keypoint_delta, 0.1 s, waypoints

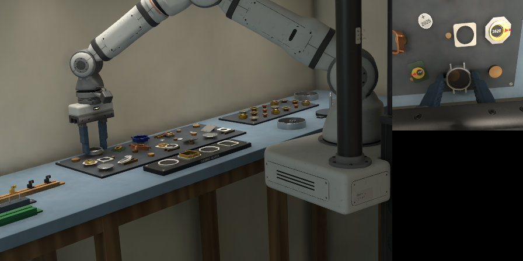R -297 430 1674, -1 100 0, -73 -1 -69, 45. Camera 454, -2 23 97, 100 6 0

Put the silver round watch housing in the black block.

R500490499497500499503500505
